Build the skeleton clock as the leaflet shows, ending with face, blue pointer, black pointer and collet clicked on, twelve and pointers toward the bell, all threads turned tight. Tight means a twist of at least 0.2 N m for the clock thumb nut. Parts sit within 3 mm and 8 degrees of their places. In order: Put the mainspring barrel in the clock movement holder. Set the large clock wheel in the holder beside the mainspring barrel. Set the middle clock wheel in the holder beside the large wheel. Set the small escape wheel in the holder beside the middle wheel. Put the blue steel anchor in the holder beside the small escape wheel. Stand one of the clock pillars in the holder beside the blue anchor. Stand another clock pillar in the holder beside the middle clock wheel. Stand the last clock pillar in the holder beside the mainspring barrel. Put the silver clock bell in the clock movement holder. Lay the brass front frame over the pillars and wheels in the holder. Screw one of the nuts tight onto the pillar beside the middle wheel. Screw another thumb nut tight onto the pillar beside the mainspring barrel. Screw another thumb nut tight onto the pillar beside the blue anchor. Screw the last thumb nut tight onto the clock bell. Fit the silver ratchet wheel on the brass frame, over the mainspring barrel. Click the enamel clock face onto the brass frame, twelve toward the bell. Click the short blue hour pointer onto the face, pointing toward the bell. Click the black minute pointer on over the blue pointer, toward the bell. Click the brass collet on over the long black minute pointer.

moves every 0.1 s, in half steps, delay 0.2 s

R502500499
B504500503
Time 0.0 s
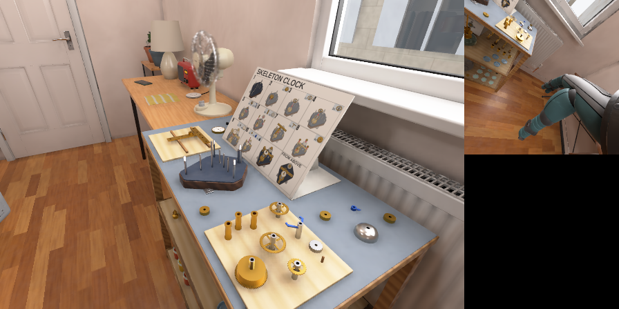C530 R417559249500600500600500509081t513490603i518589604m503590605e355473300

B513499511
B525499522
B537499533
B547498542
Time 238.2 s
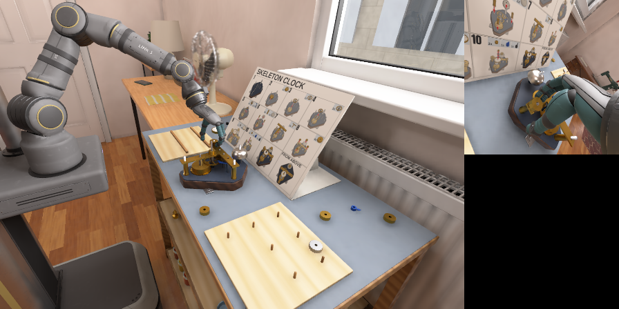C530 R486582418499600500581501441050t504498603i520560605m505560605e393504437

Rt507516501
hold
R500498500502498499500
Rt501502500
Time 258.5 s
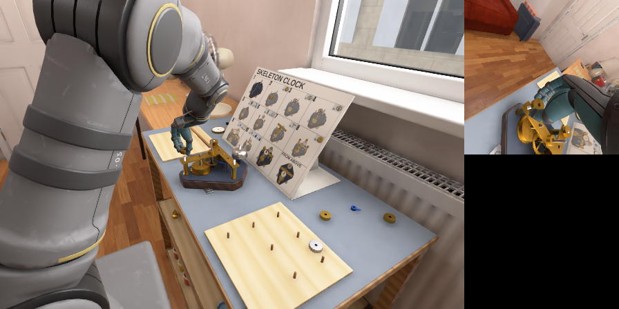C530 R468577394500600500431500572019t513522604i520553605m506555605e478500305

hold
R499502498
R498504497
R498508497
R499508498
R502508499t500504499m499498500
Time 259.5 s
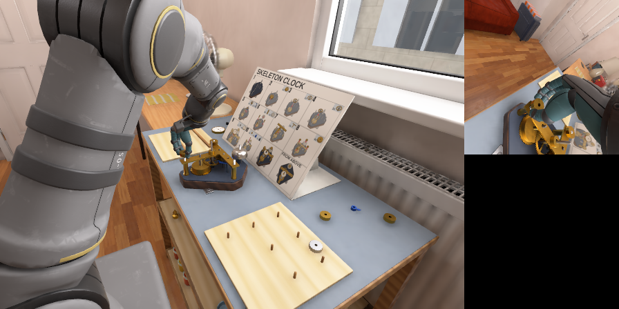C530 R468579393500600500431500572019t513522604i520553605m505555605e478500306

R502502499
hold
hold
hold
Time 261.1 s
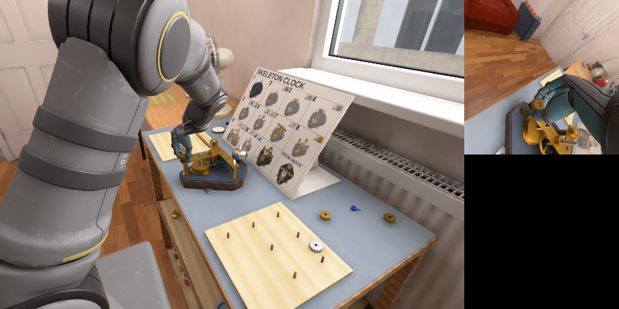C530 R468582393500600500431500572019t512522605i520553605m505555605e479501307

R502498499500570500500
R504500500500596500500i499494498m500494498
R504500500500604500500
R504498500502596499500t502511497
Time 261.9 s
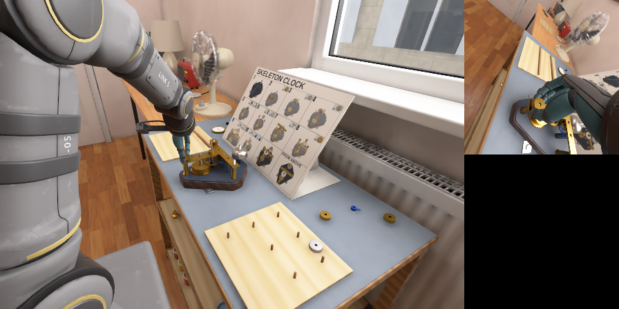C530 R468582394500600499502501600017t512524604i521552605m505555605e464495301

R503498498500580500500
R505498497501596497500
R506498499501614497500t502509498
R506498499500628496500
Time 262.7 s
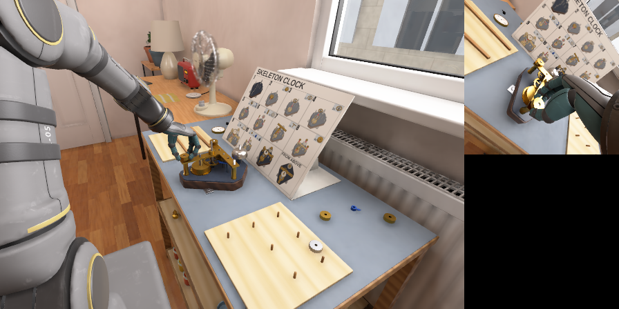C530 R468582394499600500592501538018t513523604i521552605m505555605e449498309

R501498494499632498500
R501498494499632498500
R500498496500622500500
R500498496498586501500
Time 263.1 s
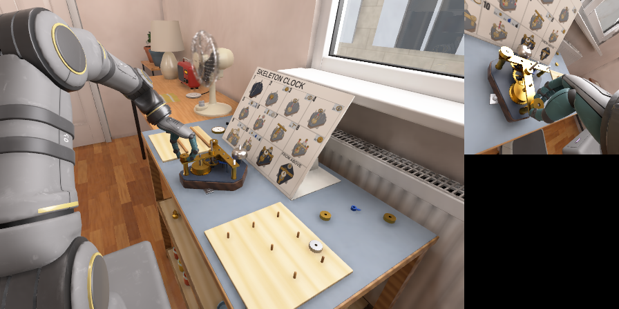C530 R469582394500600501593500463018t513523605i521552605m505554605e444508324

R500498496498546501500
hold
hold
hold
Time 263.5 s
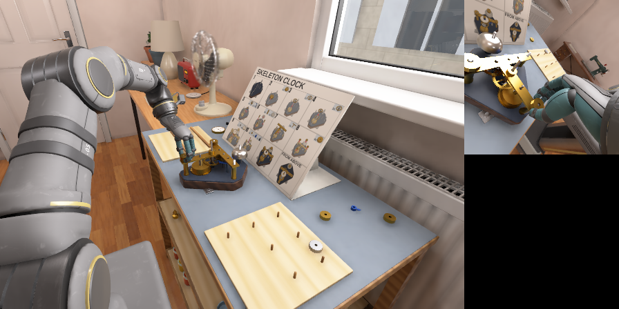C530 R469582394500600500566500425018t513523605i521552605m505554605e446519334

hold
R498496497500496500500t500505499i499497500m500498500
R498496497500494500500t500499500i500501500m500501500
hold
R499496498501490502500t500498500i500501500m500502500
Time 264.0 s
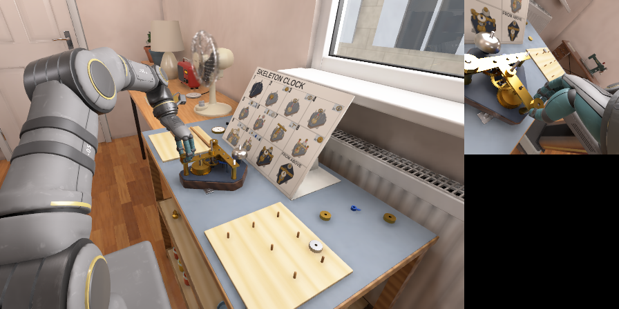C530 R469582394500600500566500425019t513522605i521552606m505555605e446520335

R502498499501470502500t499498500i500502500m500502500
R502498499500446500500t499497500i500503500m500504500
R502498499500412500500t500496500i500504499
R502498499500384500500t500498500i500504500
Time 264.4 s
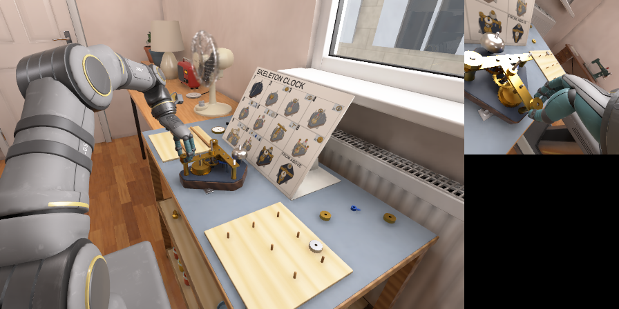C530 R468582394500600500573500431023t513520605i521555606m505557605e445518333

R502498499500366500500i499503500
R501498497500358500500t500501500i499502500m500501500
R498498497500356500500
R498498497500354500500
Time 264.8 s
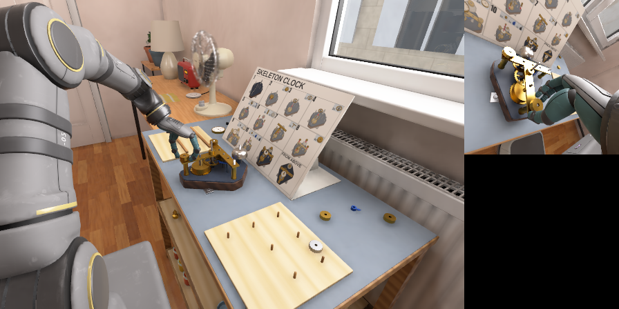C530 R469581394500600500599500488029t513517605i521559605m505559605e444507323

R499500498500356500500
R498500497500360500500
R501498497503380501500
R503496498503400501500
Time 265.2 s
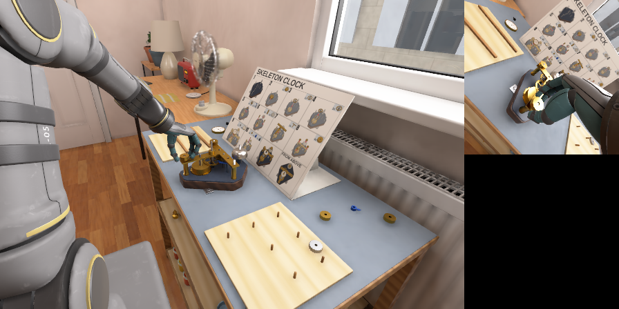C530 R468582394500600499576501565029t513518605i520560605m505560605e450497308

R504496500503416501500
R506496501503424501500
R506498501503424501500
R506498501503424501500
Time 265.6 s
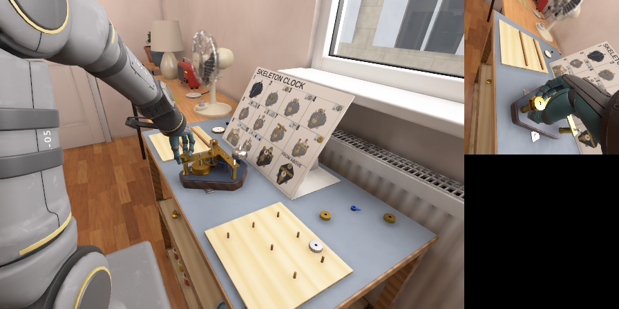C530 R468582393500600499527501596029t513518605i520560605m505560605e457494301

R504496502501422502500
R501496502501414502500
R501496502501392502500
R501496502502374503500
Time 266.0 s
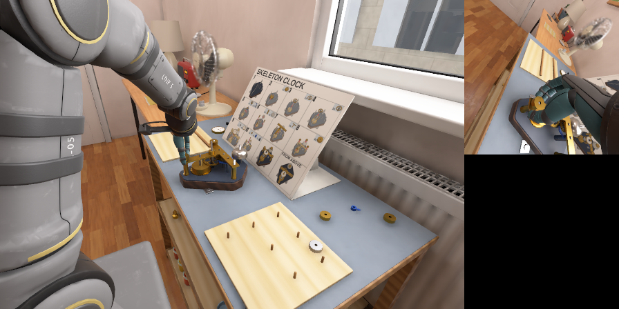C530 R468582393501600499485501599029t513518605i520560605m505560605e465495301

R503494501502360503500
R503496501500356504500
R503498498499354503500e562584589
R505502497498354501500
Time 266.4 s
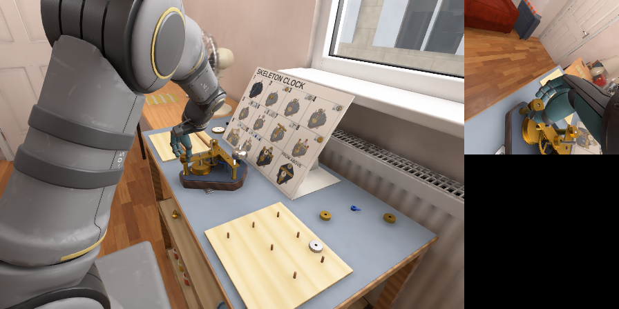C530 R468581394501600500424501565029t513518605i520560605m505560605e478500307

R505502497498354501500
R505502497497354499500
R505502497497354499500
R504504495496372498500
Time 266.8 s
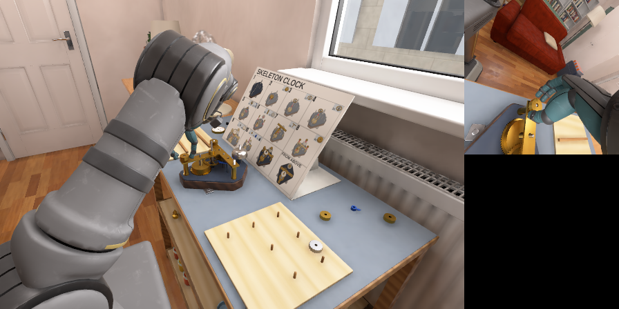C530 R468581394500600501401500488029t513518605i520560605m505560605e486515321

R502502496496416498500
R502502496496458498500
R502500496
hold
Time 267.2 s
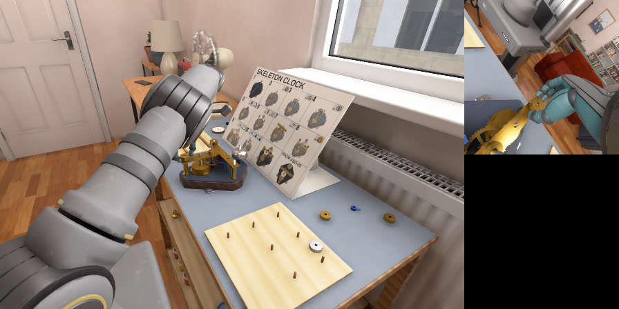C530 R468581394499600500428500431029t513518605i520560605m505560605e481529335

hold
Rt500503500i500499500m500498500
R501500497502504499500t500506500i500495500m500495500
Rm500495500
R502500499500506500500t499503500i500495500m500495500
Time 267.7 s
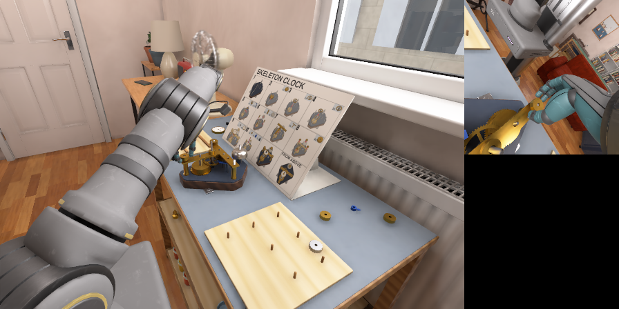C530 R468581394500600500431500428029t513519605i520560605m505560605e479531337

R502500499500506500500t499500500i500495500m500495500
R502500499500510500500i500495500m500495500
R501500497500528500500t500503499i499500500m500499499
R502500499500552500500t501508498i499499499m500498498
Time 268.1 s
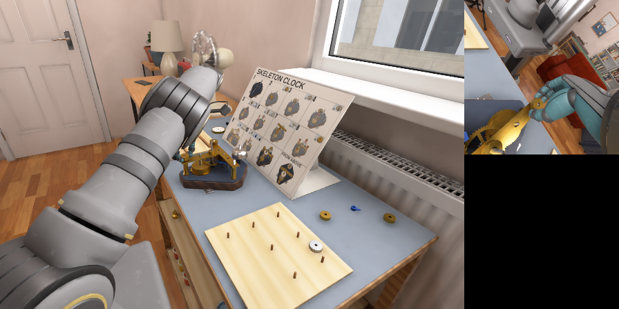C530 R468582394500600500428500430021t513521605i520554605m505555606e480530336

R502498499500586500500t501513497i499498499m500496498
R500498500501616502500t502513497i499495499m500494498
R499498498501634502500
R501498497501642502500i499495498
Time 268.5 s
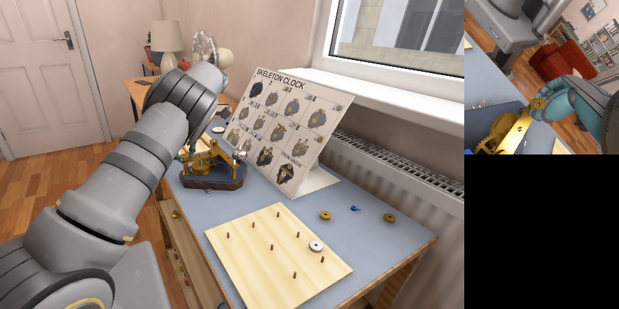C530 R468582394501600500413500450019t513523605i520554605m505555605e484525332

R502498499501646502500t500512497
R502498499500646500500
R502498499500646500500
R503498498500644500500
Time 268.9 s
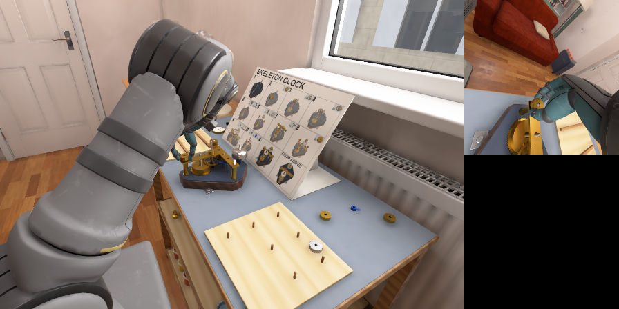C530 R468582394500600500403500525018t513523605i520553605m506554605e486510316

R503498498502632499500
R505498497502618499500
R503498498502606499500
R503498498502594499500
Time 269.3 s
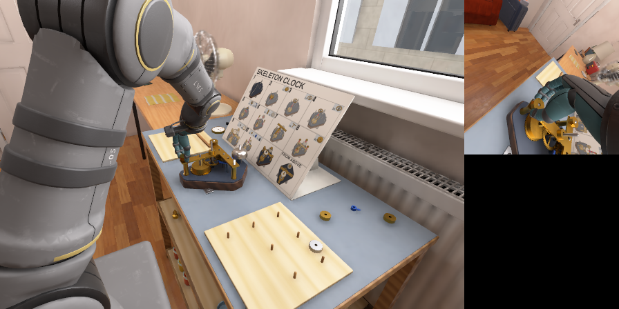C530 R468582394500600499452501588018t512523605i520553605m506555605e474498304

R502498499503584501500t502510497m499492497
R501498497503578501500
R501498497502580499500
R502498499501588497500
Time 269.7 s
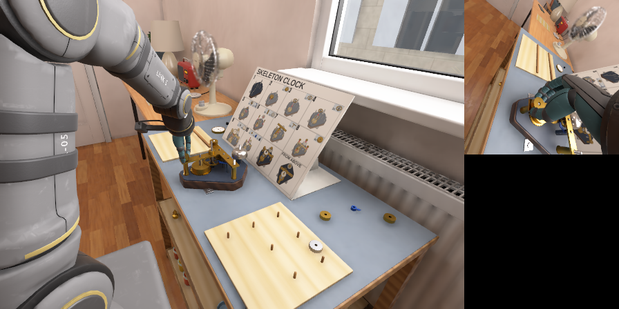C530 R468582393500600499508501600018t513525604i520555605m506556606e462494301

R503498501500598496500
R504496500500612496500t501508498i499492498
R504496500500628496500
R504496500500638496500e444544577
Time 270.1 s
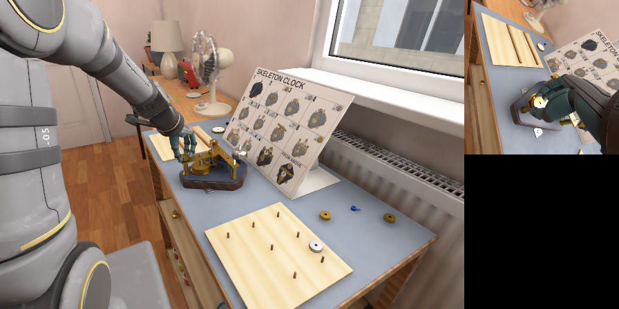C530 R468582393498600499553502585018t513525604i520555605m505556606e454495302

R502496499499644494500
R501496497497646495500t499511497i499495499
R501498497498646497500
R501498497499646498500
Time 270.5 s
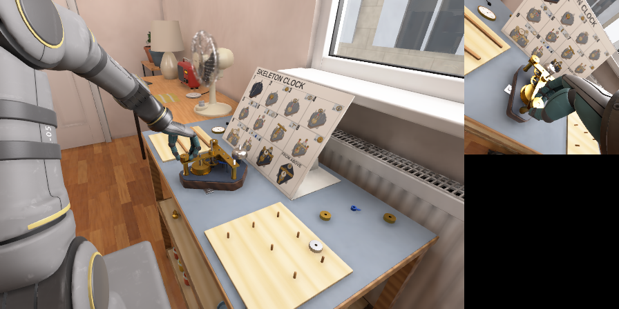C530 R469582394498600500597502525018t514523605i520553605m505554605e446500313

R501498497499644498500
R500498496497614499500
R498498497497570499500
hold
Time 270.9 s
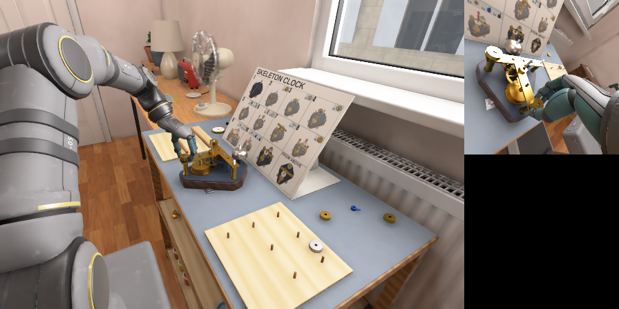C530 R469582394500600501583501444018t513523605i520553605m505554605e443514330

hold
hold
hold
R501498497501496502500t499508498i500497499m500496499
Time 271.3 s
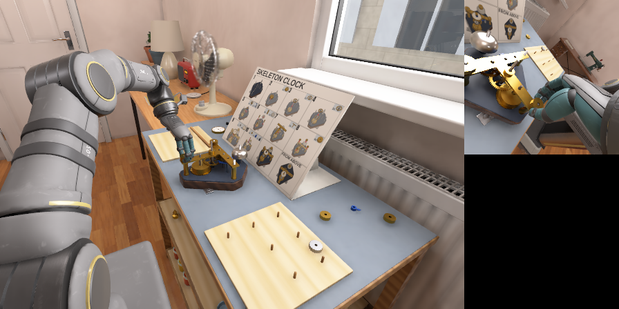C530 R468582394500600500562499422018t514523605i520554605m505554605e445521335

R501498497501494502500t500502500i500499500m500499500
Rt500499500i500501500m500501500
R501498497500490500500t500499500i500502500m500501500
R501498497500470500500t500498500i500502500m500502500
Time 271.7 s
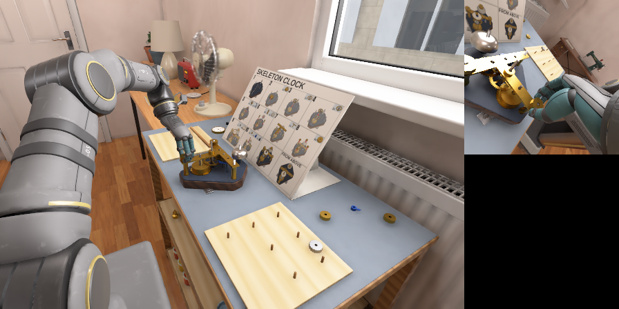C530 R468582394500600500563500422020t514522605i520554605m505555606e445521335

R502498499500446500500t500498500i500503500m500503500
R502498499500416500500t499496500i500504500m500504500
R502498499500390500500
R500498500500374500500t499498500
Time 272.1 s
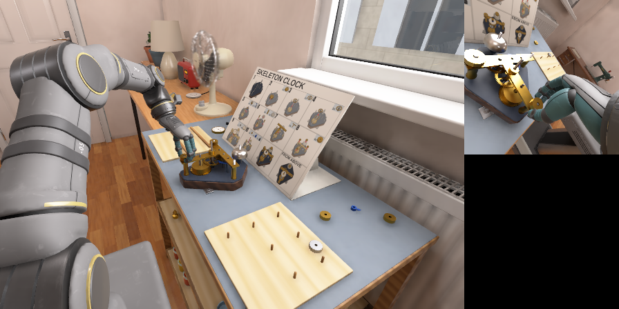C530 R468582393500600500577500436025t514520605i520557605m505557605e444518333

R499498498500366500500t499500500m500501500
R499498498500364500500
R499498498500364500500i500501500
R499498498500364500500
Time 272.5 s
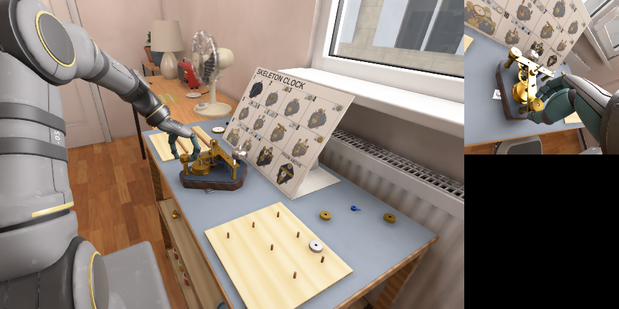C530 R469582394500600500600500500030t513517605i520559605m505560606e443506320

R501498497503368501500
R500498496503380501500
R501498497501394502500
R502498499501406502500
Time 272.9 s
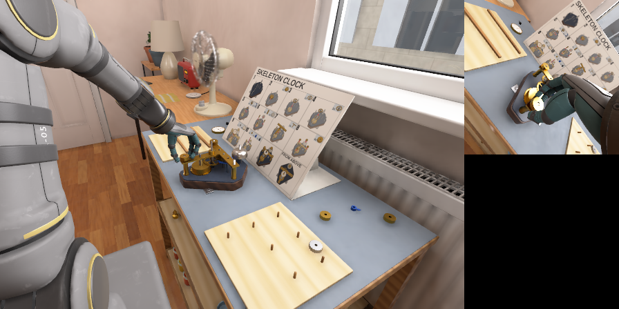C530 R468582394500600499572501570030t513518605i520560605m505560606e450497307

R504498500501416502500
R506496501503422501500
R506498501503424501500
R506498501503420501500
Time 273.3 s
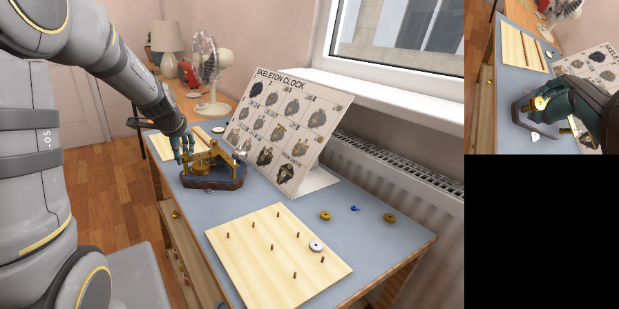C530 R468582393500600499526502597030t513518605i520560605m505560606e457494301

R504498502501408502500
R501494502501396502500
R499494503502382503500
R499494503503374505500
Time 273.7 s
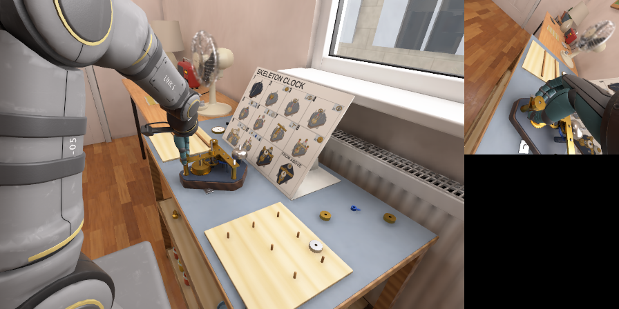C530 R469582393501600498479502598030t513518605i520560605m505560606e465495301

R501496502501368506500
R503496501500364504500
R503498498499364503500
R505500497500364500500
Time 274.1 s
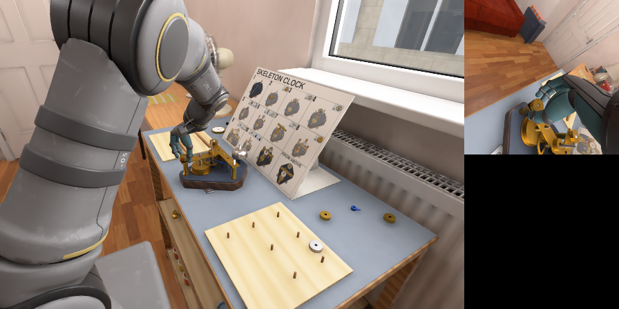C530 R468581394501600500420500560030t513518605i520560605m505560606e478501308

R505502497500364500500
R505502497497364499500
R503502498497364499500
R502502496497370499500
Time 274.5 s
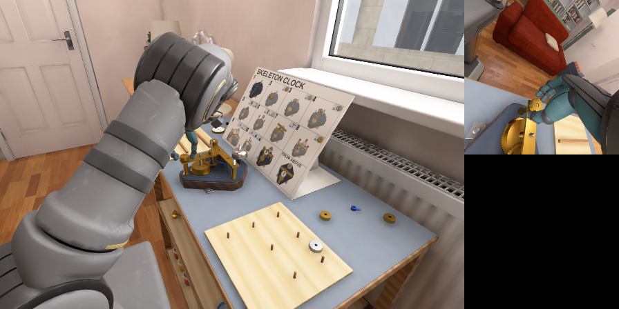C530 R468581394500600501401500487030t513518605i520560605m505560606e486515322

R501502497497404499500
hold
hold
R501498497
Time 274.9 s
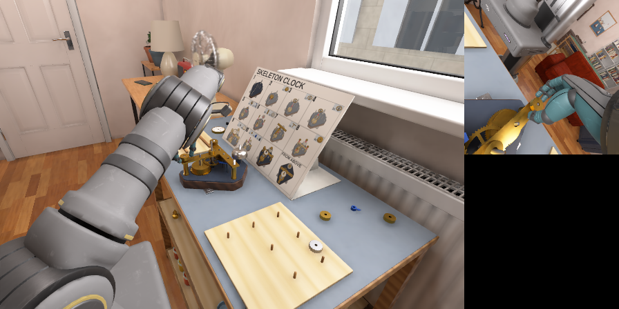C530 R468582394499600501430500428030t513518605i520560605m505560606e480530336

hold
hold
hold
R502500499t500505500i500498500m500497500
R502500499500504500500t500507500i500495500m500494500
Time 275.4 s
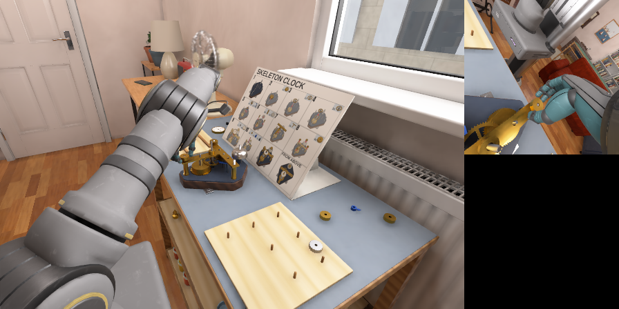C530 R468582393500600500434500425030t513518605i520560605m505560606e478531337

Rt500507500
R501500497500506500500t500501500i500495500m500494500
R501500497500506500500t500501499i500495500m500494500
R501500497500510500500i500495500m500499499
R502500499500528500500i500494500
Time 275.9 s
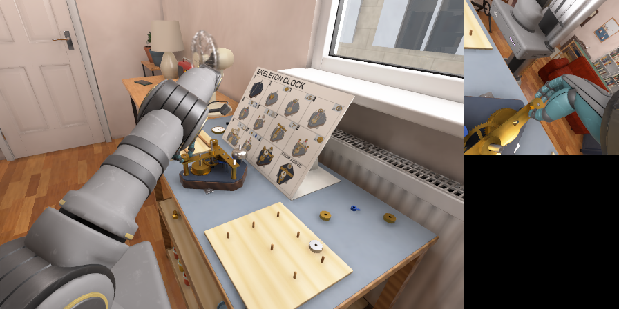C530 R468582394500600500432500426021t513521605i520555605m505555606e479531337

R502500499502552499500t501506499i499499500m500497499
R502498499502586499500t501510498i499497499m500494499
R502498499500616500500t501514497i498496498m500491498
R502498499501636502500i499495498
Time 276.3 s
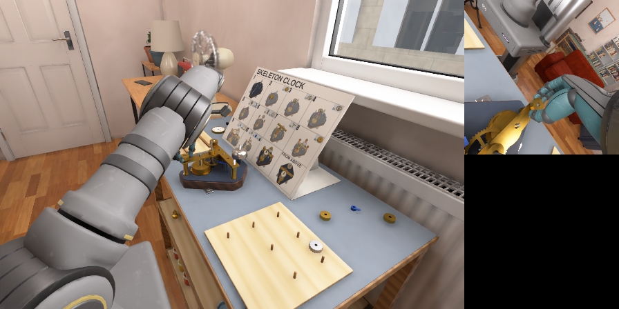C530 R468582393500600500423500436020t512521605i521552606m505554605e481529335

R502498499501644502500
R502498499501646502500i499495498m499492497
R502498499501648502500
R503498498501648502500
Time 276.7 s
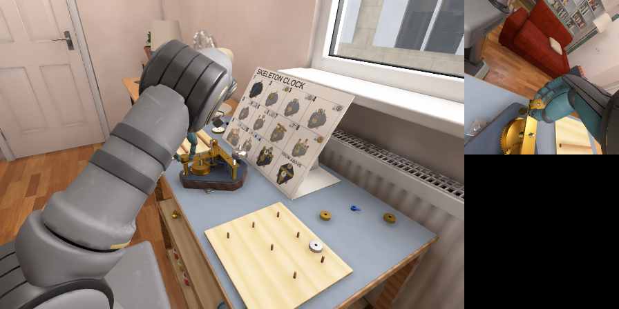C530 R468582394501600500400501500018t513522605i520552605m506553606e487515321

R503498498500644500500
R505498497500634500500
R505500497500622500500
R504500495502610499500
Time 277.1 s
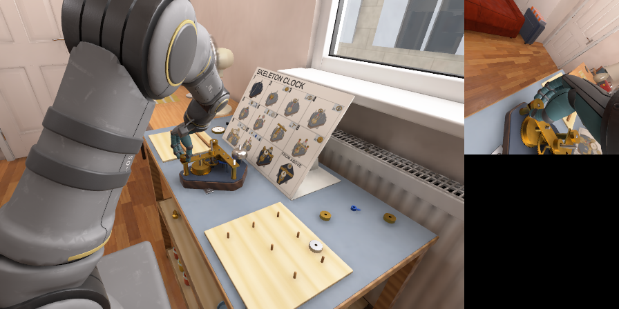C530 R468582394500600499433501575018t512522605i520552605m505553606e478501307

R502498496502596499500
R502498496502586499500
R501498497503578501500
R501498497502580499500t500509497i499493498
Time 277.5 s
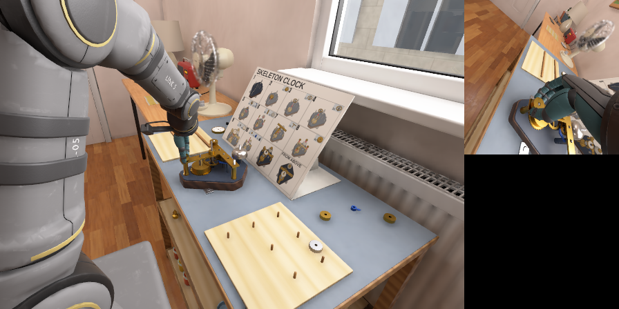C530 R468582394500600499493501600018t513524605i520554605m505555606e465495301

R501498497499588498500
R502498499501596497500
R503498498500608496500
R504498500500624496500e446526557
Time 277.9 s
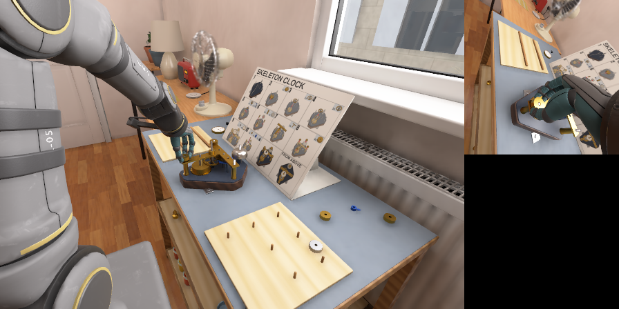C530 R468582393498600499539501592018t512525604i521554605m505556607e456494301

R503496498500636496500
R503496498500644496500m500490496
R501496497498646497500
R501498497498646497500
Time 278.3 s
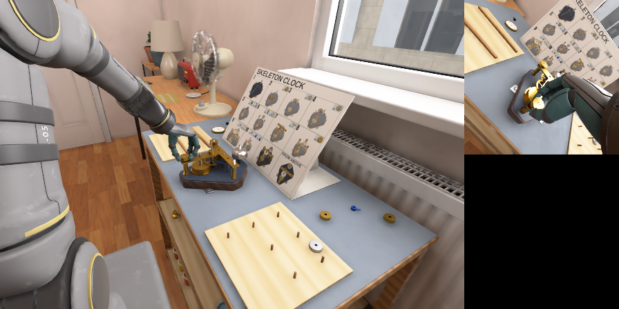C530 R468582394498600500588502548018t513523604i521553605m505554606e449498309

R498498497499644498500
R498498497499644498500
R498498497497614499500
R498498497497570499500
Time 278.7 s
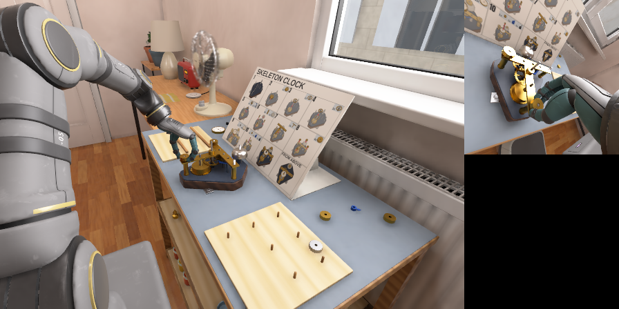C530 R469582394500600501594501467018t513522604i520552605m505553606e443509325

hold
Rt500509498i499497499m500494497
Rt500510498m500493497
Rt500511498i499496499
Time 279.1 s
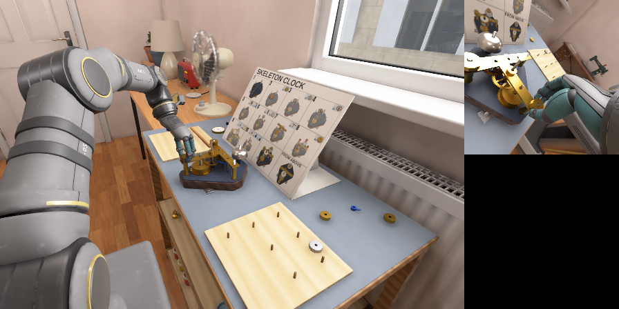C530 R469582394501600500566500425018t513522604i520552605m505553606e444520334

Rt500508498i499497499m499494498
R499498498501496502500t500502500i500499500m500498500
R499498498501494502500t500499500i500501500m500501500
Rt500498500i500501500m500501500
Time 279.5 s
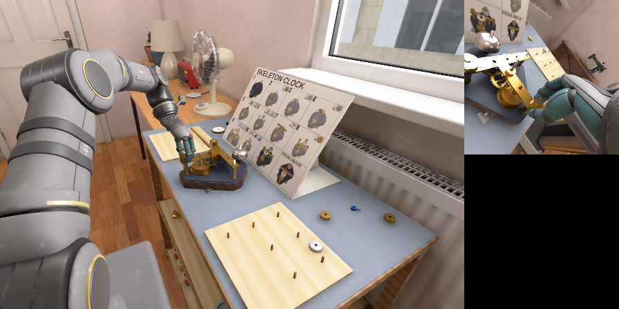C530 R469582394501600500565500424019t513522605i520553605m506553606e445520335

R499498498500488500500t500498500i500502500m500502500
R502498499500470500500t500497500i500502500m500502500
R502498499500444500500t500496499i500504499m500504499
R503498498500410500500t500498499i500504499
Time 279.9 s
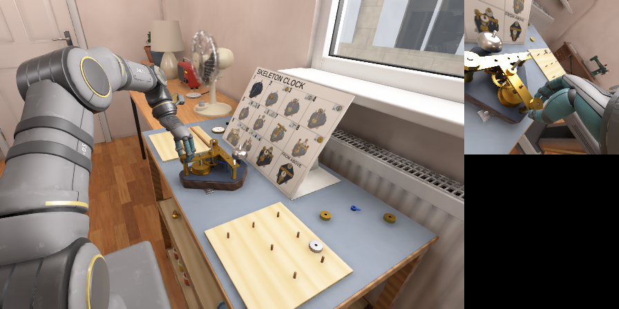C530 R468582393500600500569500427023t513520605i521555605m506556606e444519334

R502498499500382500500i500504500m500504500
R501498497500364500500t500501501m500502500
R499498498500356500500t500501501
R499498498500354500500i499500500
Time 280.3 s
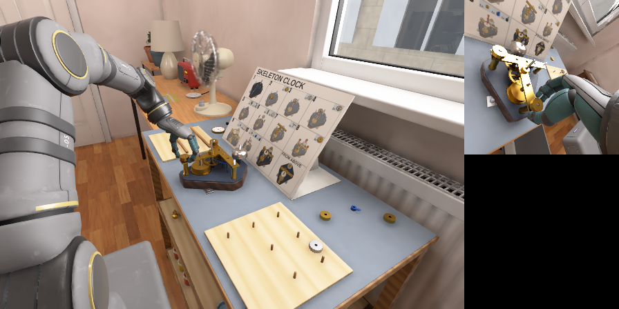C530 R469582394500600500595500470030t513517604i521560605m506560606e442511326

R499498498500354500500
R498500497500356500500
R500500496501362502500
R501498497503382501500
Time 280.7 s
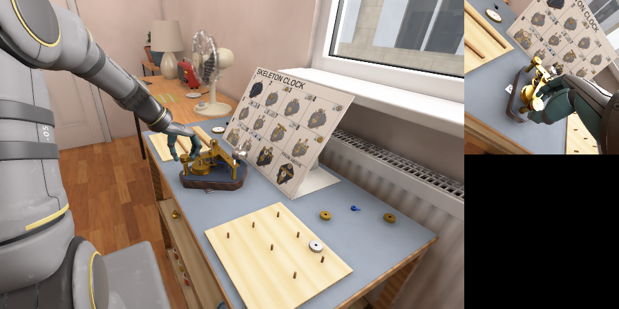C530 R468582394500600499587501550029t513518605i520560605m506560606e447499311

R503496498503402501500
R504496500503416501500
R506496501503424501500
R506498501503424501500
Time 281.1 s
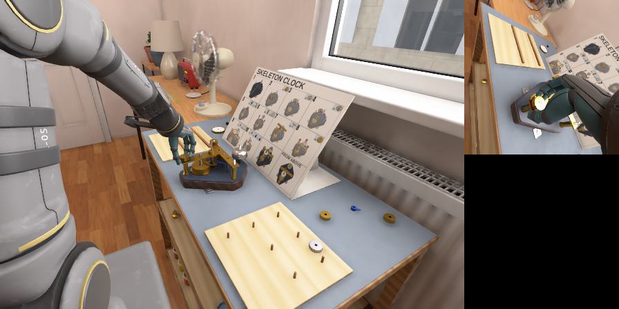C530 R468582393500600498537502593030t513518605i520560605m506561606e455494302

R506496501503424501500
R504496502503422501500
R501496502501412502500
R501496502502392503500
